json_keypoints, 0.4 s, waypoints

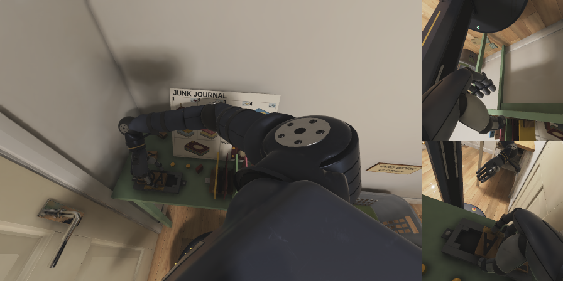R 436 -121 43, -32 -23 -92, -55 83 -2, 37, tips 16 10 125, 15 81 125, 6 44 63, -10 43 56, -22 42 51. L 144 89 -29, 41 -91 5, 44 25 86, 50, tips 15 -14 124, 21 -79 125, 4 -79 125, -12 -80 122, -27 -82 109. Base. Head -49 54. Camera 99 -55 664, 39 -44 -81, -75 -66 0
{"right": {"points": [473.6, -93.2, 153.7, 451.4, -144.4, 43.7, 419.7, -96.7, 42.8], "thumb": [15.6, 10.5, 124.5], "index": [15.0, 81.1, 125.3], "middle": [6.3, 44.4, 63.0], "ring": [-9.7, 42.7, 56.1], "little": [-22.1, 41.6, 51.3]}, "left": {"points": [93.9, 197.6, -34.9, 158.8, 97.2, 1.4, 128.3, 79.9, -58.8], "thumb": [15.1, -14.3, 124.5], "index": [21.0, -79.1, 125.5], "middle": [4.1, -79.0, 125.4], "ring": [-12.4, -80.2, 121.6], "little": [-27.5, -82.0, 109.2]}, "base": [0.0, 0.0, 0.000], "head": [-0.854, 0.944]}

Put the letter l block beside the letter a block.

{"right": {"points": [488.7, -103.1, 186.0, 468.6, -166.3, 80.8, 452.5, -104.7, 67.0], "thumb": [15.5, 5.4, 124.5], "index": [15.1, 87.8, 125.5], "middle": [6.3, 43.2, 73.4], "ring": [-9.8, 40.7, 62.1], "little": [-20.7, 38.1, 57.6]}, "left": {"points": [93.5, 197.4, -34.8, 158.5, 97.0, 1.7, 127.9, 79.6, -58.9], "thumb": [15.2, -13.8, 124.5], "index": [21.0, -79.1, 125.6], "middle": [4.1, -78.5, 124.9], "ring": [-12.5, -80.2, 121.6], "little": [-27.3, -82.4, 109.1]}, "head": [-0.853, 0.944]}
